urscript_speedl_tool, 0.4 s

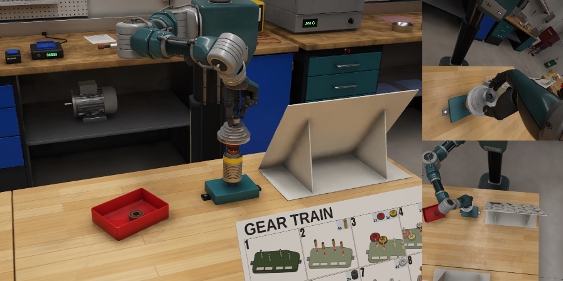R 69 491 1243, 1 100 -1, 39 0 92, 46, tips 15 16 125, 24 77 125, 7 77 125, -10 40 66, -21 39 59. Base. Camera 1583, 1 41 91, 100 -1 0

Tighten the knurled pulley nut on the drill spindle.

speedl(in_tool([0.002, 0.000, 0.002, -0.01, 0.00, -2.10]), a=5)
rq_move(182)
set_thumb([-0.001, 0.030, 0.000])
set_index([0.000, -0.028, 0.000])
set_middle([0.000, -0.030, 0.000])
set_ring([0.000, 0.000, 0.000])
set_little([0.000, 0.000, 0.000])
set_base([0.000, 0.000, 0.000])
